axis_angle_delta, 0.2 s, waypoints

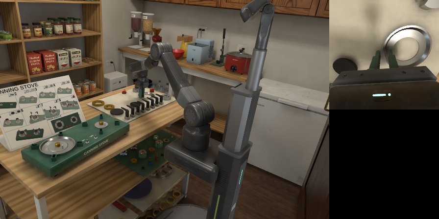R 696 -253 32, 0 0 -100, 11 -99 0, 20. Base. Camera -493 1019 732, 55 -72 -42, -78 -63 7

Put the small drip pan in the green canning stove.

position: 0.0 -0.1 -0.5; rotation: 0.10 0.12 -0.99 0.5
base: 0.0 0.0 0.0
